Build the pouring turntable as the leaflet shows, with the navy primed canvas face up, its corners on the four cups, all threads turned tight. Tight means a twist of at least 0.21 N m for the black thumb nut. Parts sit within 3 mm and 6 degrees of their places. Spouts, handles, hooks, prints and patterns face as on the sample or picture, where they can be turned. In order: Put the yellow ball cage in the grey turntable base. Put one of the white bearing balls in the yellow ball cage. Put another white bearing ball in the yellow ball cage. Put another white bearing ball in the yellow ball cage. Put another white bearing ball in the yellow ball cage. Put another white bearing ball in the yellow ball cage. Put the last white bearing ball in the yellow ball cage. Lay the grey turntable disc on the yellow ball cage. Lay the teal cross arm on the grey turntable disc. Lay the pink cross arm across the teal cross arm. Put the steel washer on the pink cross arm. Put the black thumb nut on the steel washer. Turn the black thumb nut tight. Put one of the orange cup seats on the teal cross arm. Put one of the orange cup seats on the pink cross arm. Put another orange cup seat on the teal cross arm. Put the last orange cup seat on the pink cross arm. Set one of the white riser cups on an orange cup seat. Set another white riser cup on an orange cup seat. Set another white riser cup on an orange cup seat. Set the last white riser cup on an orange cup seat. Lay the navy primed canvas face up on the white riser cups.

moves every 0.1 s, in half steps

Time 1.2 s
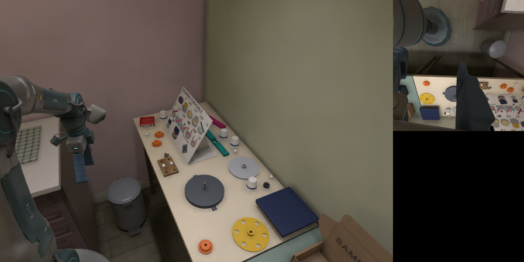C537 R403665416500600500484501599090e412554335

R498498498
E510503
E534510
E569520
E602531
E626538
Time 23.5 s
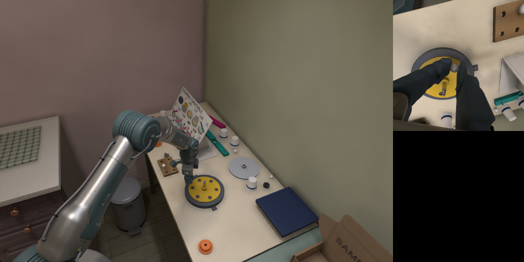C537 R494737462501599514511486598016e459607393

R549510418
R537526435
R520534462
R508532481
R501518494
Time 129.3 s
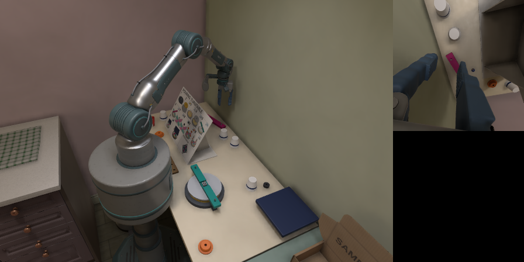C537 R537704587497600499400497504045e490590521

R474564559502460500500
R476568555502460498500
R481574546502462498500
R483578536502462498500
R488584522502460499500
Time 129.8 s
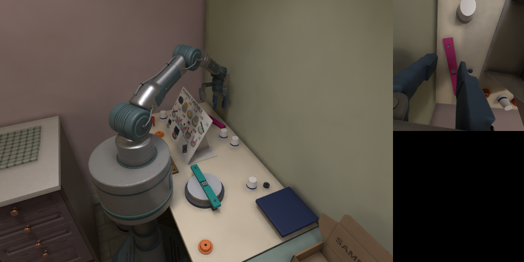C537 R532723600498600499405497469045e489609532

R492586512503460499500
R496586505501462498500
R497582501502464496500
R498568499502470497500
R498550496503478499500
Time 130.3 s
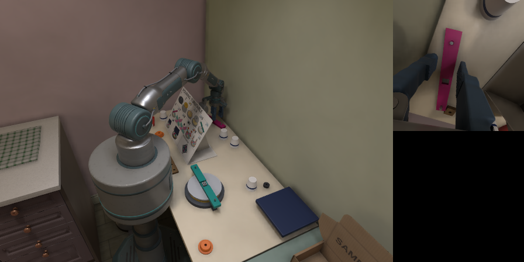C537 R531745602499600499420499440045e490626536

R500524497503488500500
hold
hold
hold
hold
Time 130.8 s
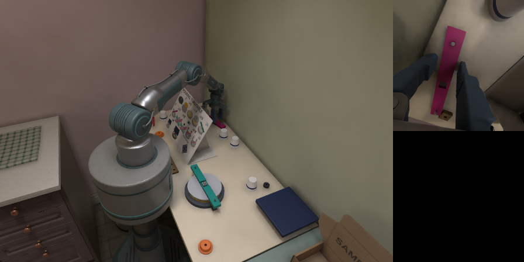C537 R531748602499600500423499436045e490628536

R500512500
R502524501
R500530500
R500520500500500500500
hold
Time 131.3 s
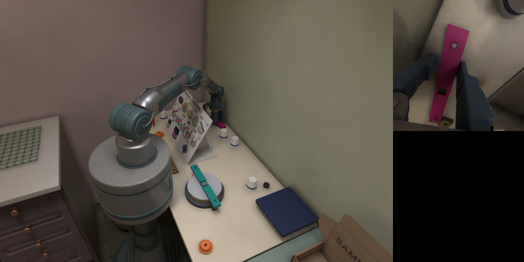C537 R532754603499600499423499436045e490634536

R500500497
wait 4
R497496497
hold
hold
hold
R498496496500500500460
R498496496500500500460
R498496496500500500460
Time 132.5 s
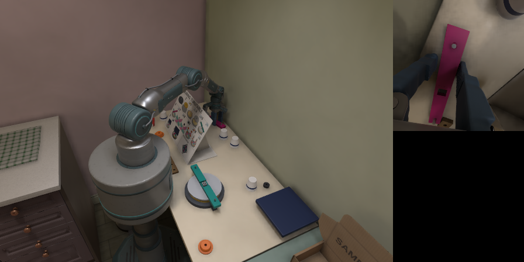C537 R532754603499600499423499436039e491635536

R497496497500500500461
hold
hold
hold
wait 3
R500482497
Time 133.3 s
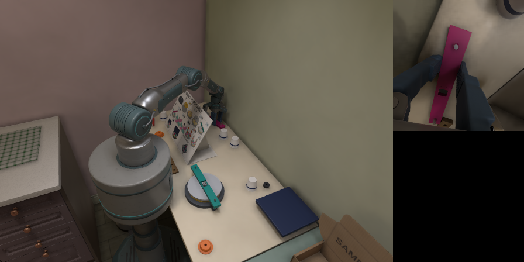C537 R532754603499600499423499436035e490635536

R500464497500502500500
R498436499501510498500
R497414497500518500500
R497392498500526500500
R498382496502530501500
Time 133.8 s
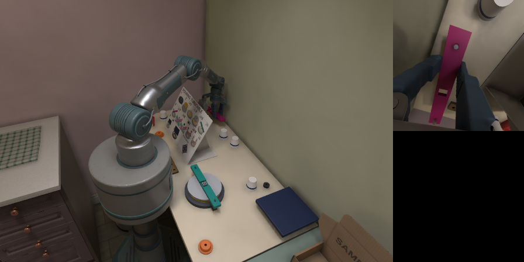C537 R532736603500600499415499447035e489621535

R499378497502530501500
R498378496499530502500
R495380493499530502500
R491380485500530500500
R487384467500530500500
